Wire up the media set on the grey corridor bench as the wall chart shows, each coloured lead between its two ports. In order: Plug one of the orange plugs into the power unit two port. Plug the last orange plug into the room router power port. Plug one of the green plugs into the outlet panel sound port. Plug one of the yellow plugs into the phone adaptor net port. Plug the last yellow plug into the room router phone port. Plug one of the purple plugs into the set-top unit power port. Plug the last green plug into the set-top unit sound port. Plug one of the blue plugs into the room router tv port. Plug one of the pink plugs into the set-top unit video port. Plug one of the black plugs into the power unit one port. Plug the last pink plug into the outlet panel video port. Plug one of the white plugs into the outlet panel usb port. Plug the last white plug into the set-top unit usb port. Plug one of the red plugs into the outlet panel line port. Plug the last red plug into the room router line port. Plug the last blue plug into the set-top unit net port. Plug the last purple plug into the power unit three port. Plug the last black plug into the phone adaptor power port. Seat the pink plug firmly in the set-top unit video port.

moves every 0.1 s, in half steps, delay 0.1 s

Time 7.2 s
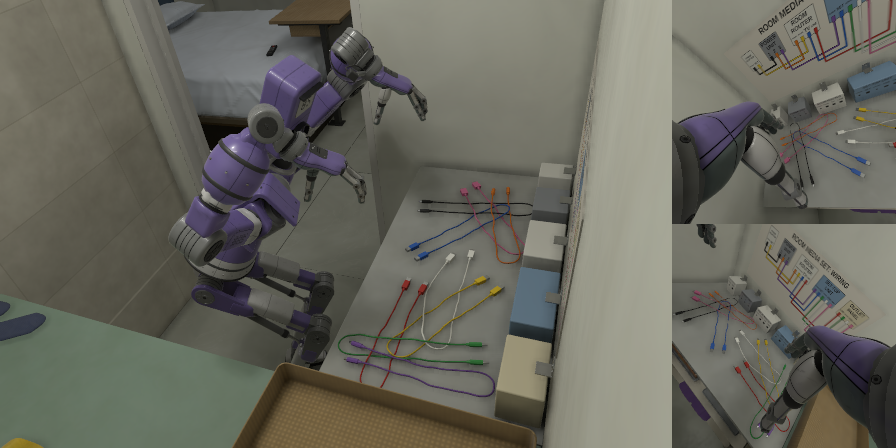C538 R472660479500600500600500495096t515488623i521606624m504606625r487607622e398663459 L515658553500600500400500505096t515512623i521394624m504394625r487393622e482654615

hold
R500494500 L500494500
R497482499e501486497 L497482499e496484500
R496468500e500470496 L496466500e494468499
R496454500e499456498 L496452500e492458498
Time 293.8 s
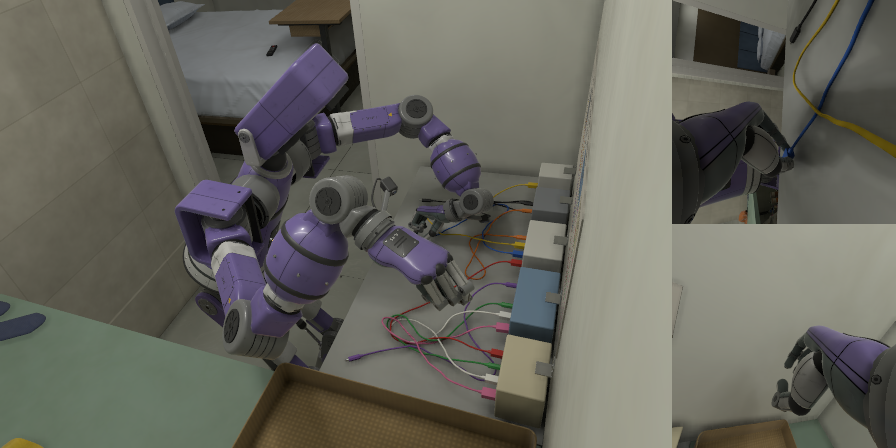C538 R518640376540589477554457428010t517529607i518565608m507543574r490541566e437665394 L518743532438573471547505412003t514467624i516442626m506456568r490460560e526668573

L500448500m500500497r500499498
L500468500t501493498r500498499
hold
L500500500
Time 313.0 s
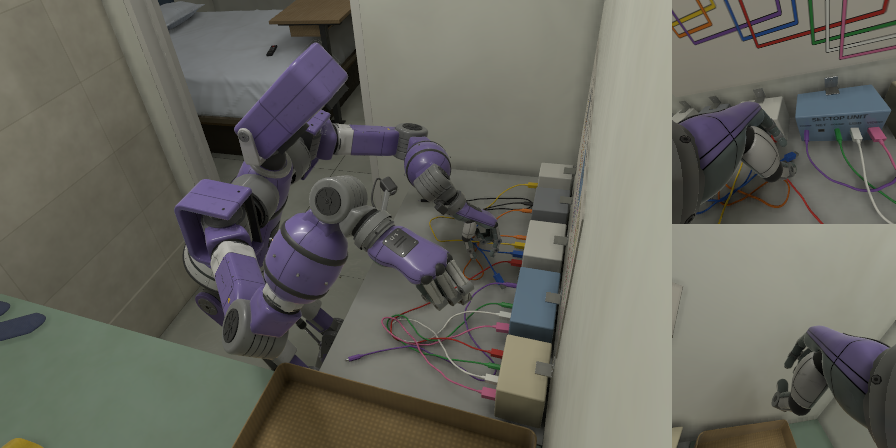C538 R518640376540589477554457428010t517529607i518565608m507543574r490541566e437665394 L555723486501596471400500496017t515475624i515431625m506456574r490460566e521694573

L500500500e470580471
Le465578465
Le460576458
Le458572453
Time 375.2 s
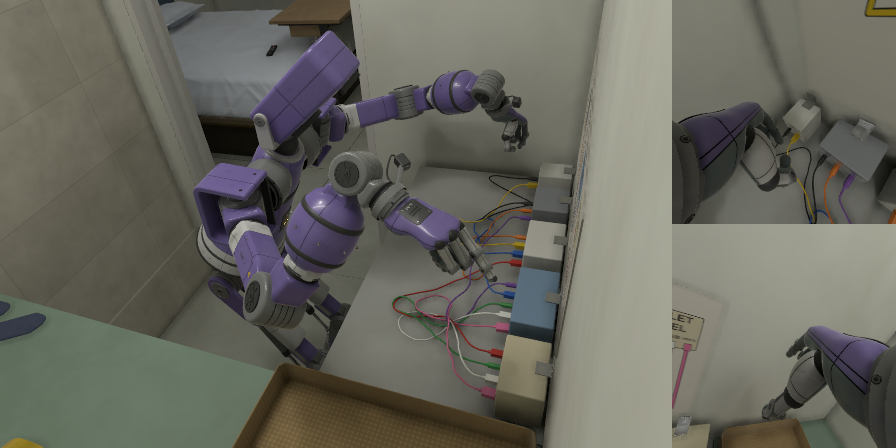C538 R525640392540589477555457428066t517493624i515605624m507543575r490541566e444665410 L594701563499596471428479434010t518471606i518435608m506457574r490460566e524676609

hold
R501504502500498500500t500506501i500498501
R507522512499488507500t500511501i500492501
R514544522497476512500t500511501i500489501
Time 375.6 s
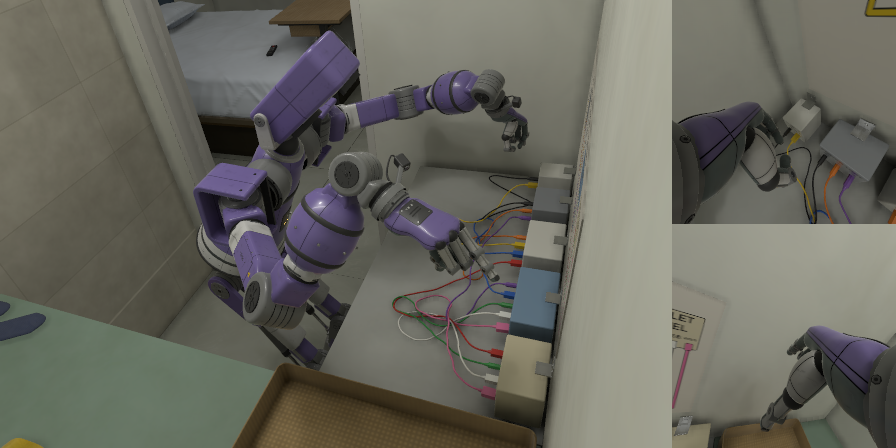C538 R525642393539589478558458430064t515494624i515602625m507543575r490541566e444666409 L594701563499596471428479434010t518471606i518435608m506457574r490460566e524676609

R517558530494468516500t500512500i500488501
R518562532492466517500t500512500i500487500
R519564535492466517500t500512500i500487500
R519564535492466517500t500513500i500488500
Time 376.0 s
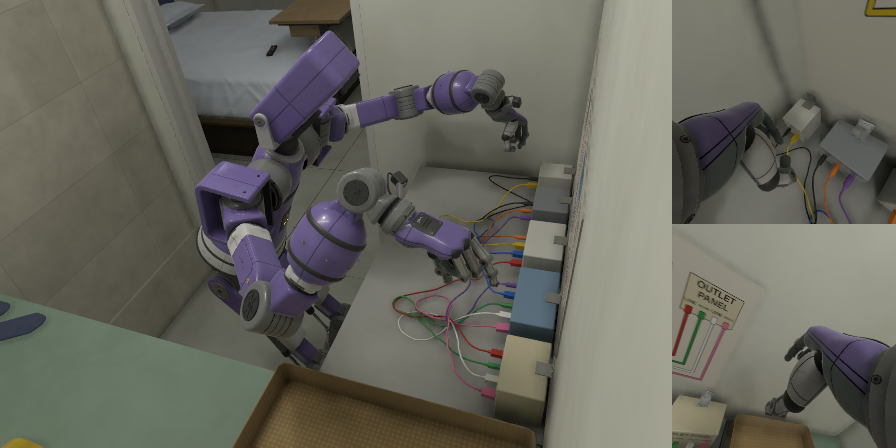C538 R528653398534592481575461446044t515506624i515588625m507543575r490541566e442670409 L594701563499596471428479434010t518471606i518435608m506457574r490460566e524676609

R518562533489466515500t500512500i500488500
R518562532488464514500t500510500i500488500
R518562533488464514500t500509500i500488500
R517562534488466512500t500508500i500488500e489520500
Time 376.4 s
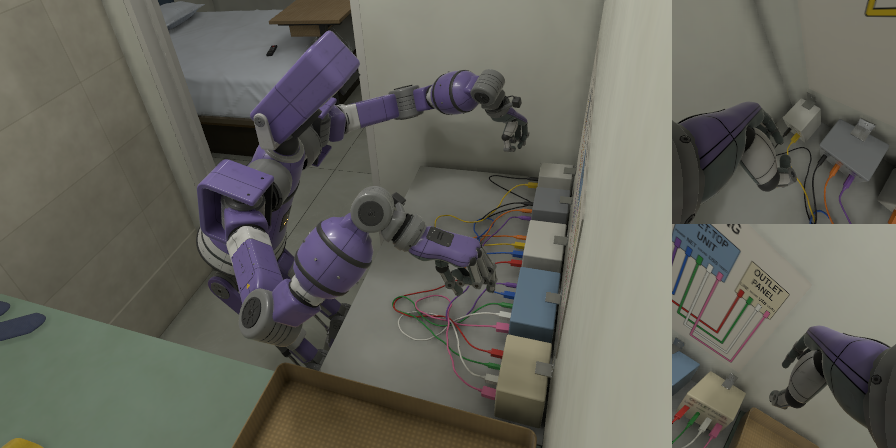C538 R532668406528594481591468472021t515521625i515571625m507543575r490541566e440677409 L594701563499596471428479434010t518471606i518435608m506457574r490460566e524676609

R517562534485466511500t500509500i500495500e489516500
R516560532484466509500t500506500i500495500
R516562532484464509500i500497500
R517562534484464509500t500500499i500498500
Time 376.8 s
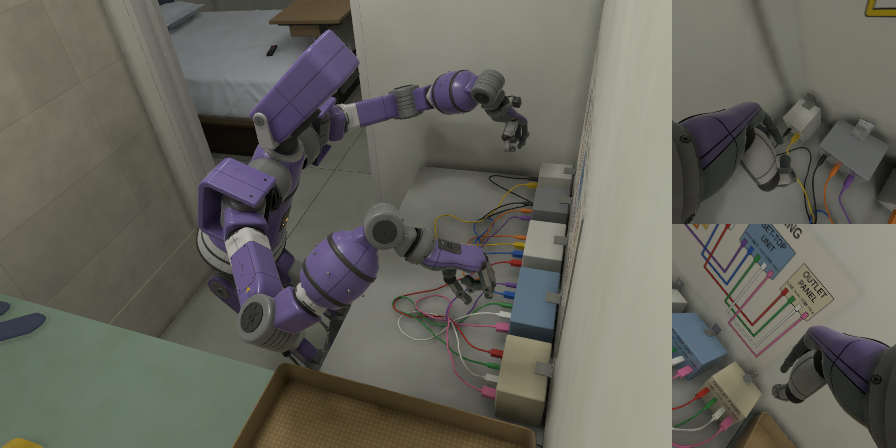C538 R535679413526594478596472496010t515529625i515565626m507543575r490541566e438680409 L594701563499596471428479434010t518471606i518435608m506457574r490460566e524676609

R516560532483466507500t500509497i501491497m500500498r500500499
R516560532484466504500t500502500i500499500m499500500r500499500
R516562532484466503500t500505499i501493498m500500499
R516558532483466501500t501513496i502486495m500500498r500500498
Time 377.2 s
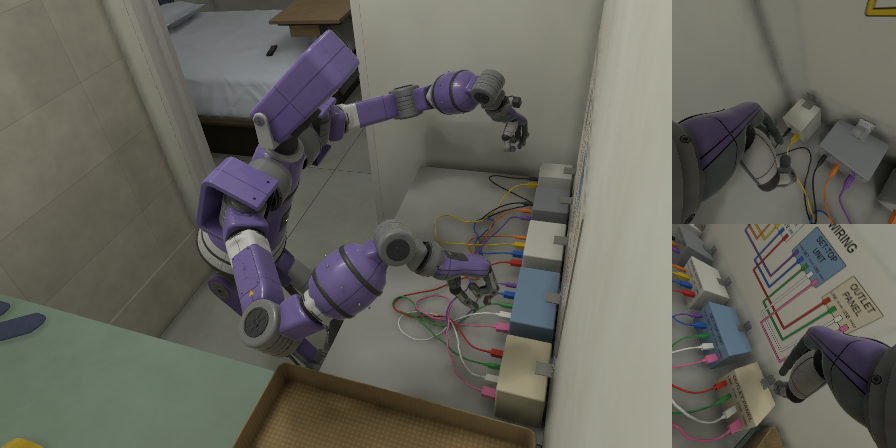C538 R539693420529592473594478526004t515533624i516559625m506543574r490540566e438686410 L594702563499596471428479434010t518471606i518435608m506457574r490460566e524676609

R514558533483464501500t503525489i505474488m500500497r500500497
R514558533482464499500t500498501i499504501m500500501r500500501
R513560531482466499500t499492503i498512504
R513558531481466497500t499491503i498512504
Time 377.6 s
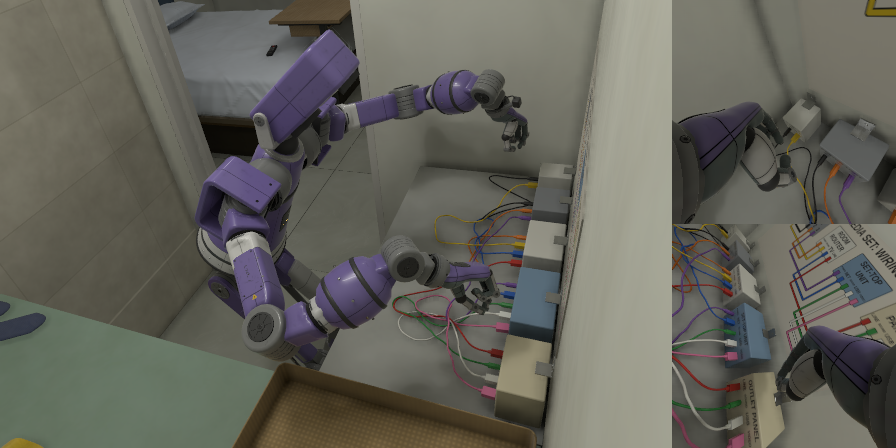C538 R542705427537588469584483551000t515537623i516555623m506543573r490540565e438690411 L594701563499596471428479434010t518471606i518435608m506457574r490460566e524676609

R513558531483466496500
R514558533482464494500
R514558533484464494500
R513556531484464494500
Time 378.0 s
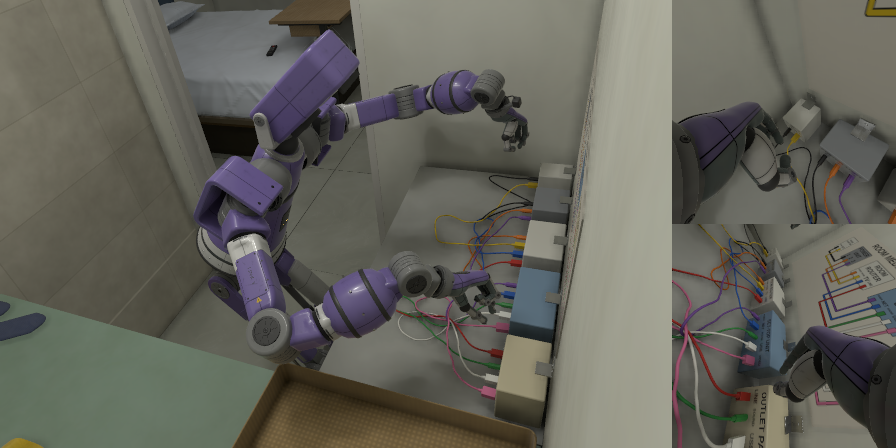C538 R546717433548582469568488573006t515531624i515562626m506543574r490540566e438695413 L594701563499596471428479434010t518471606i518435608m506457574r490460566e524676609

R515556531485466491500
R517554534485464491500
R516546539487466490500
R516536537487468490500
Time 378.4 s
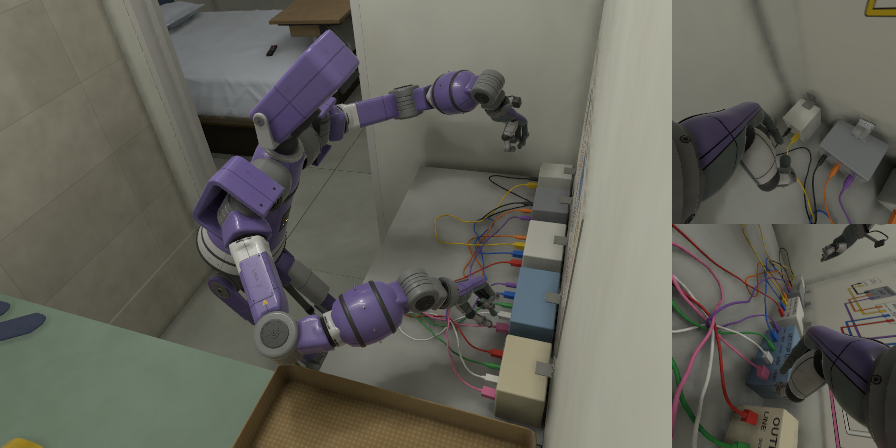C538 R549728441560576474547493588006t515531624i515562626m506543574r490540566e440700416 L594701563499596471428479434010t518471606i518435608m506457574r490460566e524676609

R511522526492480492500
hold
L500500500
hold
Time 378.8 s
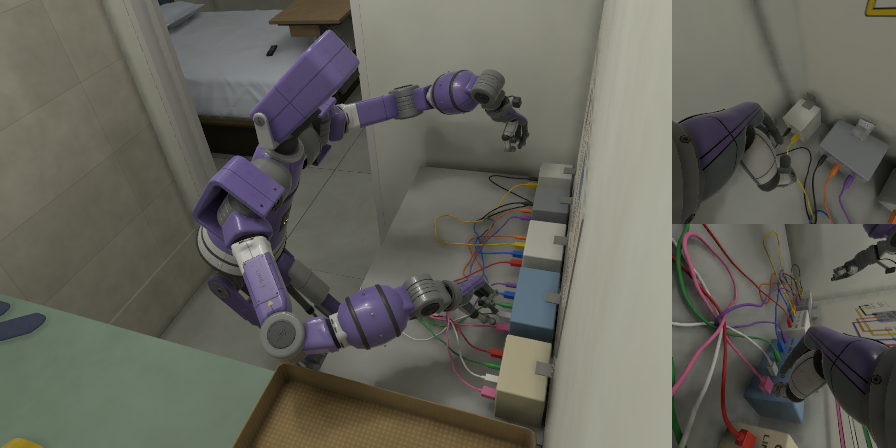C538 R551730444564573477539495592006t515531624i515562626m506543574r490540566e441701417 L594701563499596471428479434010t518471606i518435608m506457574r490460566e524676609

hold
R500522500496500502500e500500500
R498542501494500502500e501506502
R498544501
R500532500
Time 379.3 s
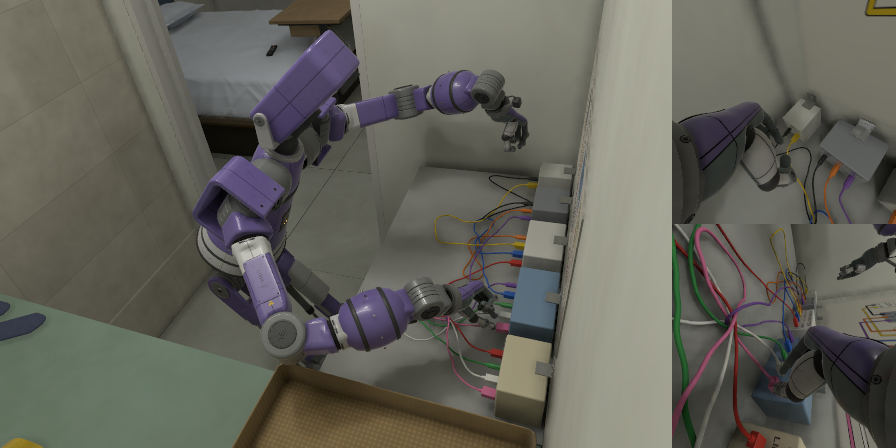C538 R551736444564573476539497592006t515531624i515562626m506543574r490540566e441702417 L594702563499596471428479434010t518471606i518435608m506457574r490460566e524676609

R499518498
hold
R500500500
Rt500503500i500497500
Rt500505500i500495500
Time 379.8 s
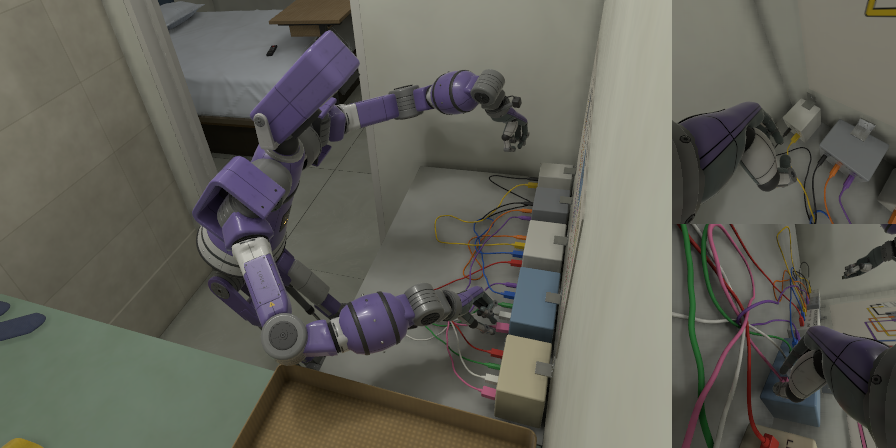C538 R551739444564573476539497592006t515531624i515562626m506543574r490540566e441703418 L594701563499596471428479434010t518471606i518435608m506457574r490460566e524676609

hold
Rt501505500i501495500
Rt501504500i501495500
Rt500504500i501494500
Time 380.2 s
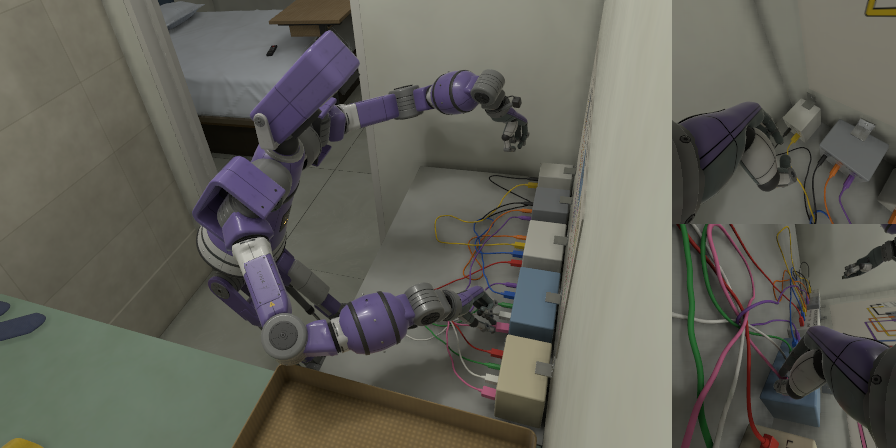C538 R551739444564573476539497592000t515537624i516556626m506543574r490540566e441703418 L594702563499596471428479434010t518471606i518435608m506457574r490460566e524676609

Rt500504499i501494498
R502500504t502516494i503483493m500500498r500501498
R504500505t503527489i505473487m500500497r500500497
R506500504t503529487i505470485m500500497
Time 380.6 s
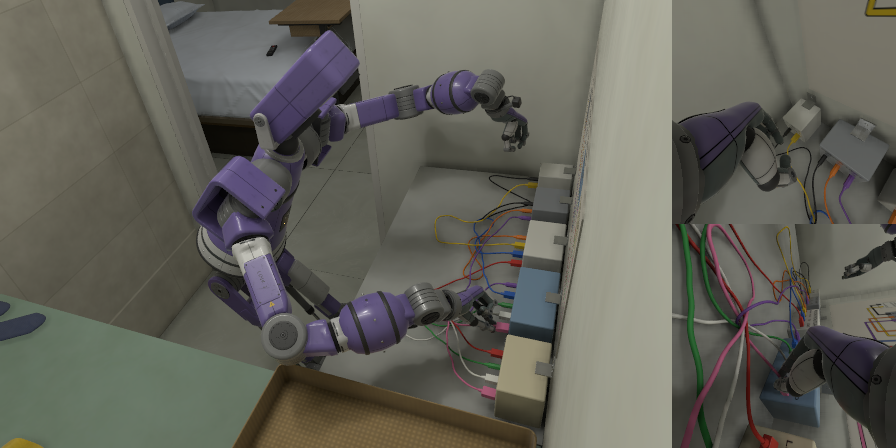C538 R551739444564573476539497592000t516538624i517554626m506543573r490540565e441703418 L594702563499596471428479434010t518471606i518435608m506457574r490460566e524676609

R507500501m500500497r500500497
R510500498m500500497r500500497
R513500495m500500497
R514498492t503530486m500500497r500501497
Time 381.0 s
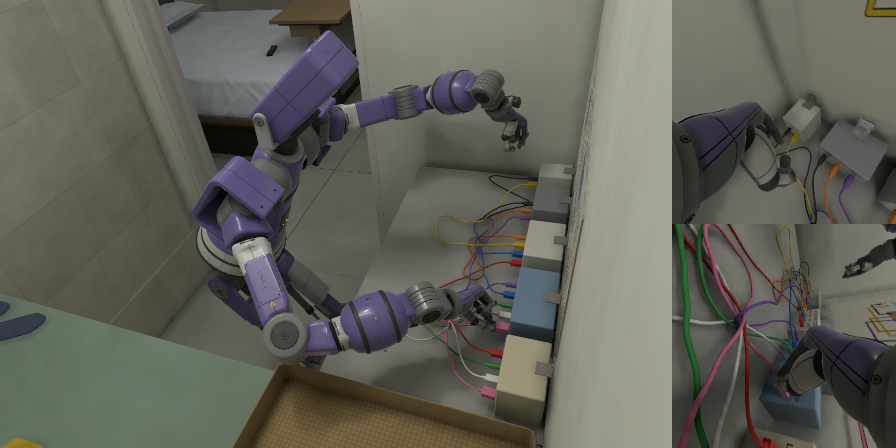C538 R551739445563574475539497592000t516538625i517552626m507544569r490540561e442704418 L594701563499596471428479434010t518471606i518435608m506457574r490460566e524676609

R514498492
R514498492m500500497r500501497
hold
R509498496m500500497r500501497
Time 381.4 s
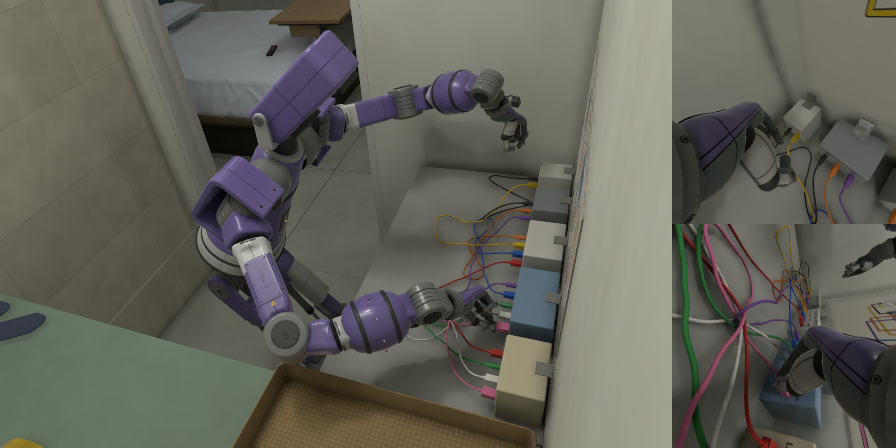C538 R552739444563574476538497592000t516538625i517552626m507544566r490541558e443703419 L593701563499596471428479434010t518471606i518435608m506457574r490460566e524676609

R504500500
R503500503
R502500504t503529487m500501499r500501499
Rt502521491i503481490m500501502r500500502
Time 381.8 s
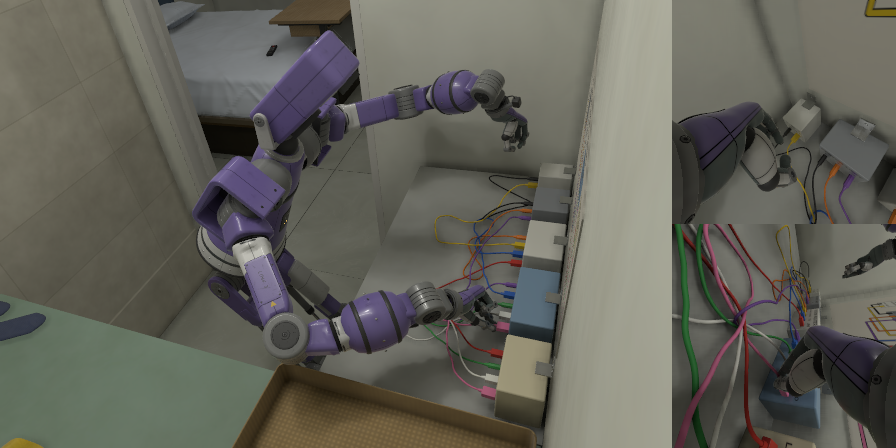C538 R551739445563573475539497592000t516538625i517552626m507544564r490542556e442704418 L594701563499596471428479434010t518471606i518435608m506457574r490460566e524676609

Rt500506497i500497497m500500506r500499505
Rt499495500i498509500r500499507
Rt499494500i498510500m500500506
Rt499494500i498510500m500500502r500499505
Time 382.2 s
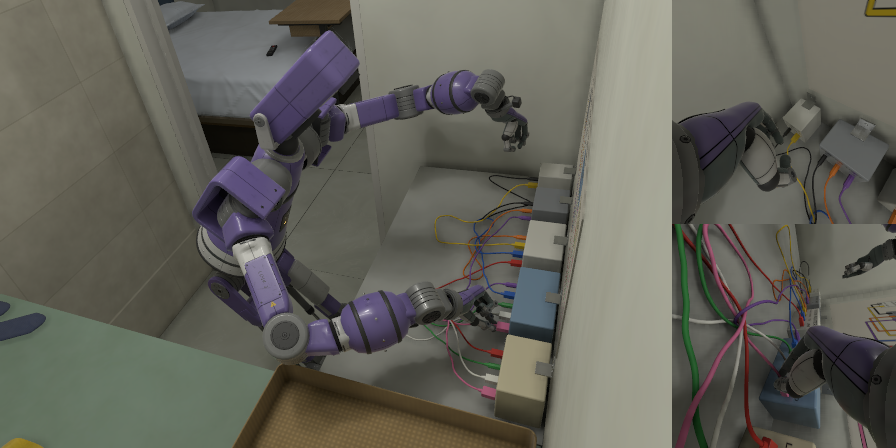C538 R552739445564573475539497592000t515535624i516555625m507544569r490541561e442704418 L594702563499596471428479434010t518471606i518435608m506457574r490460566e524676609

Rt500495500i499505500m500500502r500499504
Rt500498500i500501500m500500502
Rt501500500
Rt500501500m500500502
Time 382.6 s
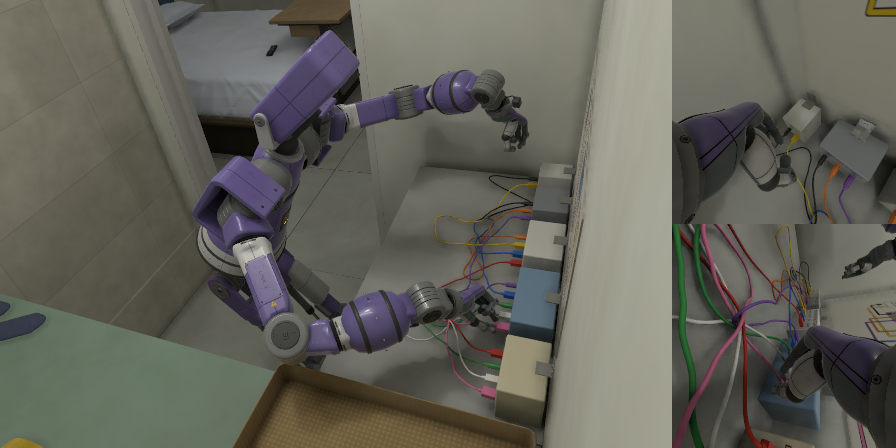C538 R552739445564573476539497592007t515531624i516562625m507544573r490541566e442704418 L594702563499596471428479434010t518471606i518435608m506457574r490460566e524676609

hold
Rt500501500
hold
R498496501
R493478503
R483458505
R465444510503506503500
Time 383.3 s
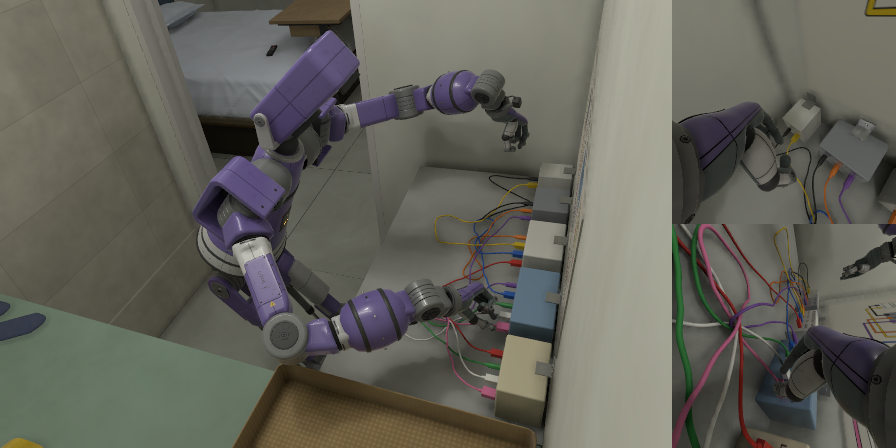C538 R550734446564573475539497592006t515532624i516562625m507544574r490541566e441702417 L594702563499596471428479434010t518471606i518435608m506457574r490460566e524676609

R453438513509512505500 L500500500
R451428497512518508500
R459422476515520509500
R469418459517522508500
